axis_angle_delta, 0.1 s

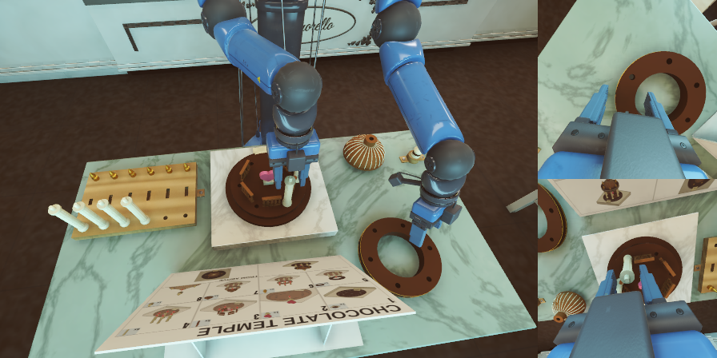R 542 31 152, 14 2 -99, 17 -99 0, 43. L 605 371 39, 26 22 -94, 64 -77 0, 66. Base. Camera 846 -6 635, -53 -2 -85, -4 100 1

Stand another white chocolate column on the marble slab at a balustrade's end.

right position: 0.2 -0.5 2.2
left position: 0.0 0.0 0.0
base: 0.0 0.0 0.0
